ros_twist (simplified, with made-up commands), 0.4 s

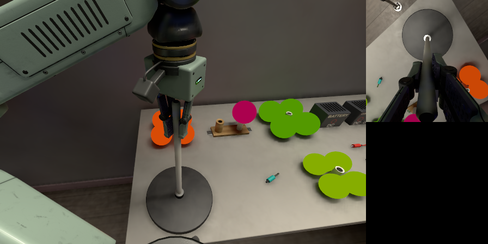R 492 -24 322, -1 0 -100, 61 79 -1, 15. Base. Head -6 42. Camera 239 -9 566, 74 -8 -67, -11 -99 0

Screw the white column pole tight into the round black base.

twist: {linear: {x: -0.001, y: 0.000, z: -0.001}, angular: {x: -0.01, y: -0.02, z: -0.13}}
gripper: {position: 0.009}
cmd_vel: {linear: {x: 0.000, y: 0.000}, angular: {z: 0.000}}
head: {pan: 0.00, tilt: 0.00}
